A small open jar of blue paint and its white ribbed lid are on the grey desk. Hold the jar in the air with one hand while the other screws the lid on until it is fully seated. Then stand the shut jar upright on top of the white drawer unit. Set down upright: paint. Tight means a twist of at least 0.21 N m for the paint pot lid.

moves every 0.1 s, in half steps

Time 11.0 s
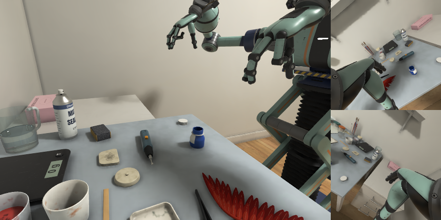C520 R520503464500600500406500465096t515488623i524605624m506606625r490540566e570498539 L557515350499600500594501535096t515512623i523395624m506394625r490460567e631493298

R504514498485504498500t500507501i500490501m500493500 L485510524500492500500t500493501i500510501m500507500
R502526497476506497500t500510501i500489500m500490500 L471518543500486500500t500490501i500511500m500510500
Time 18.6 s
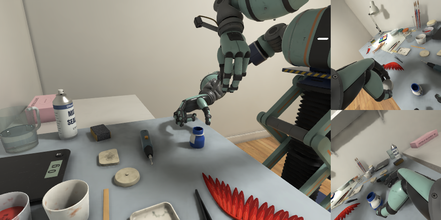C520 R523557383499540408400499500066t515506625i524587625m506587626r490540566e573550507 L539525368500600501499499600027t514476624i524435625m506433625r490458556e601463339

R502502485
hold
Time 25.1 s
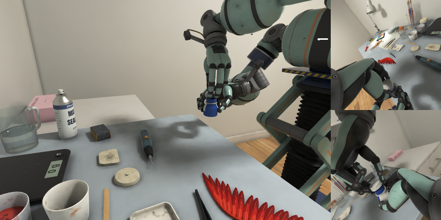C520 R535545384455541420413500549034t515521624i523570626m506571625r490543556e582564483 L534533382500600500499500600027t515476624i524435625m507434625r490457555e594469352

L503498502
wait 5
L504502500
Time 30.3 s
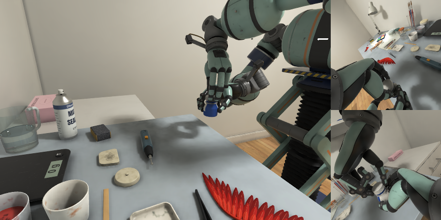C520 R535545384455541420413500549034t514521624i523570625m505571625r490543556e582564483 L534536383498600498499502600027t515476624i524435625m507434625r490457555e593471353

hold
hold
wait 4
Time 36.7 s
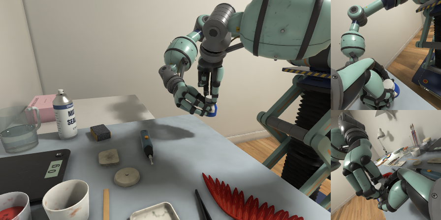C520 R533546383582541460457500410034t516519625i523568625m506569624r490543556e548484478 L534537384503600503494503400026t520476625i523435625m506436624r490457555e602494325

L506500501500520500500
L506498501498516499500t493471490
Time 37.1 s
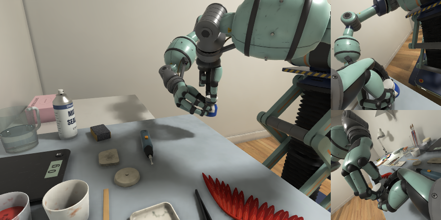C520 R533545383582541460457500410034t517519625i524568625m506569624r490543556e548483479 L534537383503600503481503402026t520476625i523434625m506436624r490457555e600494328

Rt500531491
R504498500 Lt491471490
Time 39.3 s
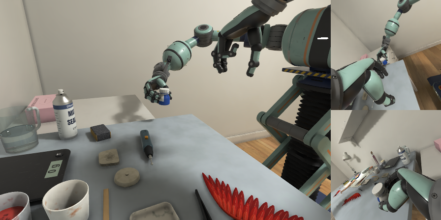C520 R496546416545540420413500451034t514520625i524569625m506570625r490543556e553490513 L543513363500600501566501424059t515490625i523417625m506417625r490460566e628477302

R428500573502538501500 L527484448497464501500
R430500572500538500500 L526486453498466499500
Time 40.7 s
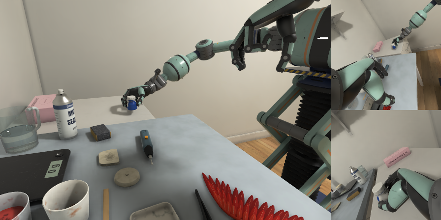C520 R463562444494541409400500507034t516521625i522570625m506570625r490543556e558508521 L550509349500600500587500450059t515490625i523417625m506417625r490460566e642474296

R504502500
R504506500
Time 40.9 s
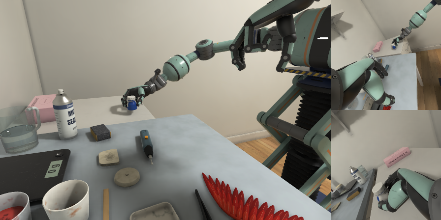C520 R463563444494541409400500507034t516521625i522570625m506570625r490543556e558508521 L550509349500600500587500450059t515490625i523417625m506417625r490460566e642474296

R507510500t502529491i499485496m500489497
R507510500
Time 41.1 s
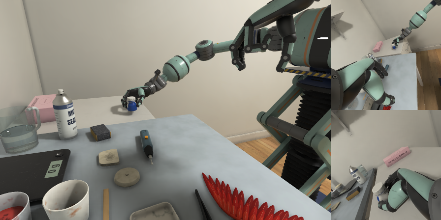C520 R463564444494541409400500507034t516521625i523570625m506570625r490543556e558509521 L550509349500600500587500450059t515490625i523417625m506417625r490460566e642474296

R506512501
R504510500
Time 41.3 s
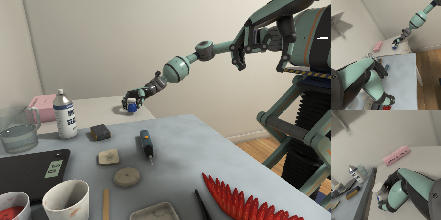C520 R464565444494541409400500507034t516521624i523570625m506570625r490543556e558510520 L550509349500600500587500450059t515490625i523417625m506417625r490460566e642474296

R504510500
R504510500
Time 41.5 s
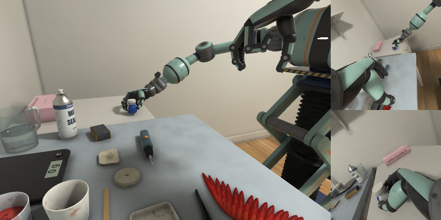C520 R463566444494541409400500507034t516521624i523570625m506570625r490543556e558511520 L550509349500600500587500450059t515490625i523417625m506417625r490460566e642474296

R506510501
R506508501
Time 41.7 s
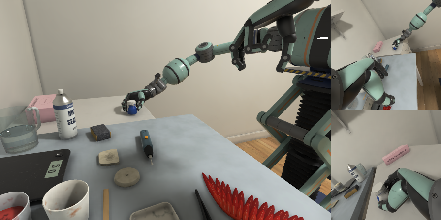C520 R463568444494541409400500507034t516521624i523570625m506570625r490543556e558512519 L550509349500600500587500450059t515490625i523417625m506417625r490460566e642474296

R506508501
R505510499t501529491
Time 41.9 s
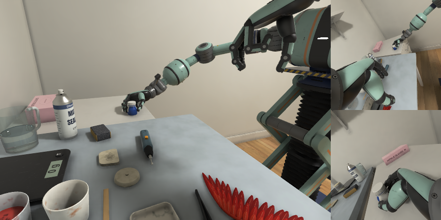C520 R463569444494541409400500507034t516521624i523570625m506570625r490543556e558512519 L550509349500600500587500450059t515490625i523417625m506417625r490460566e642474296

R505512499
R506496501
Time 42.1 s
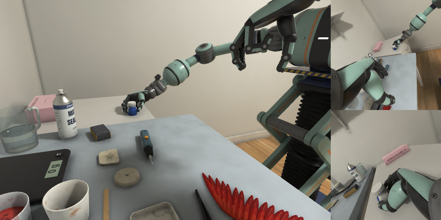C520 R463569444494540409400499507034t516521624i523570625m506570625r490543556e558513518 L550509349500600500587500450059t515490625i523417625m506417625r490460566e642474296

hold
L502500501
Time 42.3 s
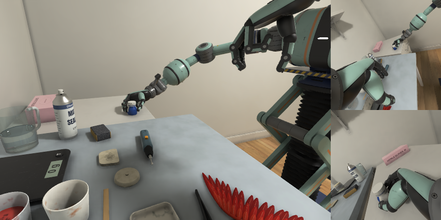C520 R463568444494541409400500507034t515521624i523570625m506570625r490543556e558512519 L550509349500600500587500450059t515490625i523417625m506417625r490460566e642474296

hold
hold
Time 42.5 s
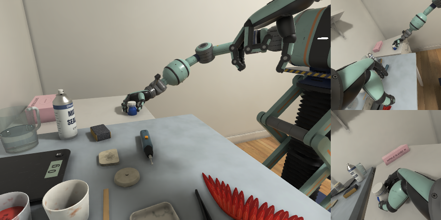C520 R463568444494541409400500507034t515521624i523570625m506571625r490543556e558512519 L550510349500600500587500450059t515490625i523417625m506417625r490460566e642474296

hold
R504500500t501518496i499491498m500492498
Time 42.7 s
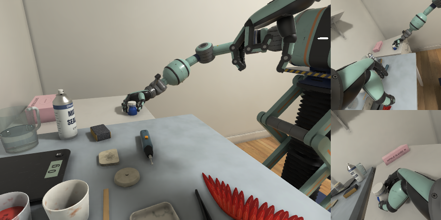C520 R463568444494541409400500507034t515521624i523570625m506571625r490543556e558512519 L550510349500600500587500450059t515490625i523417625m506417625r490460566e642474296

R504502500t500503500i500498500m500499500
Rt500499500i500501500m500501500
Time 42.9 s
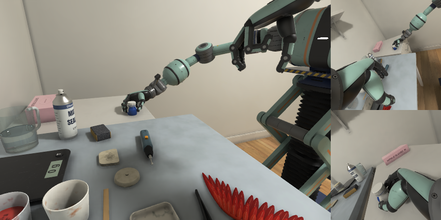C520 R463569444494541409400500507035t515520625i523570626m506571625r490543556e558512519 L550510349500600500587500450059t515490625i523417625m506417625r490460566e642474296

hold
R506500501t500500499i500501500m500501500
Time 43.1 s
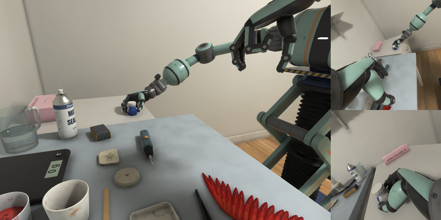C520 R463569444494541409400500507038t515519625i524571626m506572625r490543556e558512519 L550510349500600500587500450059t515490625i523417625m506417625r490460566e642474296

Ri500501500m500501500
R506498506t500497500i500504500m500504500
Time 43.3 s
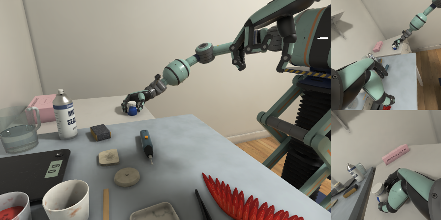C520 R463569444494541409400500507039t515518624i524572626m506573625r490543556e558512519 L550510349500600500587500450059t515490625i523417625m506417625r490460566e642474296

R507496511t500493500i500508500m500508500r500499504
R507490523t500491500i500510500m500510500r500499505
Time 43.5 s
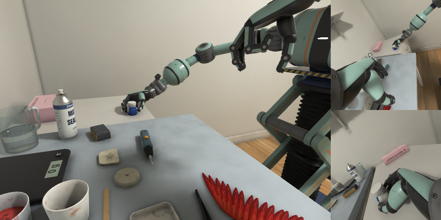C520 R463569445494541409400500507045t515516624i524576626m506576626r490542556e558512519 L550510349500600500587500450059t515490625i523417625m506417625r490460566e642474296

R507482539t500491500i500510500m500510500r500499506
R508464556t500495500m500506500r500499505
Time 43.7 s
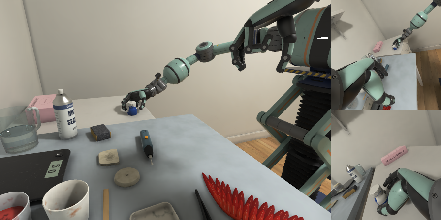C520 R464567449494541409400500507057t515510624i524582626m506583626r490542561e559510522 L550510349500600500587500450059t515490625i523417625m506417625r490460566e642474296

R510446565r500499505
R508430561
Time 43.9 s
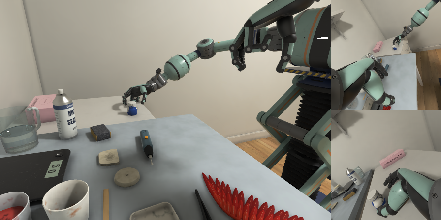C520 R464562456493541409400500507062t515508624i524585626m506585626r490541564e561506527 L550510349500600500587500450059t515490625i523417625m506417625r490460566e642474296

R507424551
R506436536
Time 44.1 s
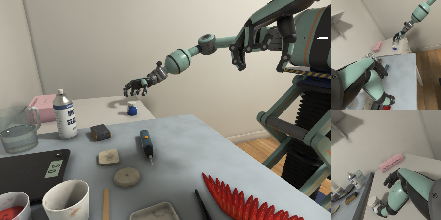C520 R465553462493541409400500507062t515508624i524585626m506585626r490541565e563500531 L550509349500600500587500450059t515490625i523417625m506417625r490460566e642474296

R504454524
R504476512
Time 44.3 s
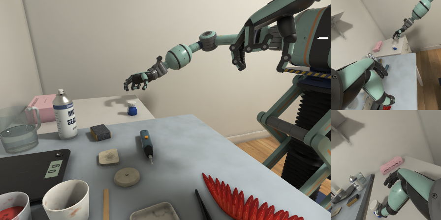C520 R465548465494541409400500507062t515508624i524585626m506585626r490541565e565496533 L550509349500600500587500450059t515490625i523417625m506417625r490460566e642474296

hold
hold
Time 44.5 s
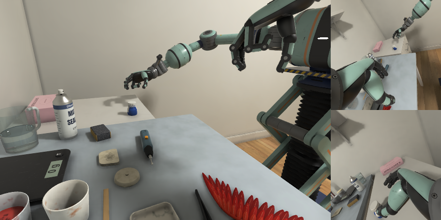C520 R465547465494541409400500507062t515508624i524585626m506585626r490541565e565496534 L550510349500600500587500450059t515490625i523417625m506417625r490460566e642474296

hold
hold
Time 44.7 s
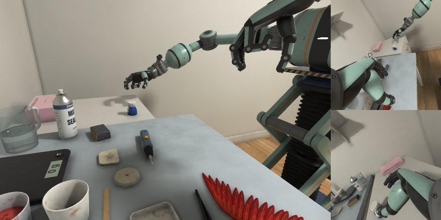C520 R465547465494541409400500507062t515508624i524585626m506585626r490541565e565496534 L550510349500600500587500450059t515490625i523417625m506417625r490460566e642474296

hold
hold
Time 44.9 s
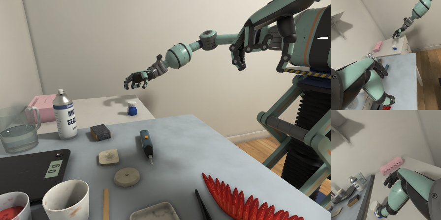C520 R465547465494541409400500507062t515508624i524585626m506586626r490541565e565496534 L550510349500600500587500450059t515490625i523417625m506417625r490460566e642474296

hold
hold
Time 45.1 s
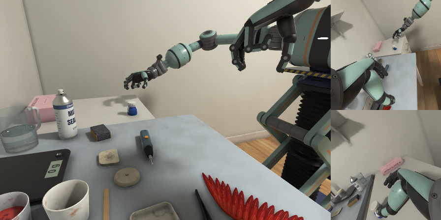C520 R465547465494541409400500507062t515508624i524585626m506586626r490541565e565496534 L550510349500600500587500450059t515490625i523417625m506417625r490460566e642474296

done
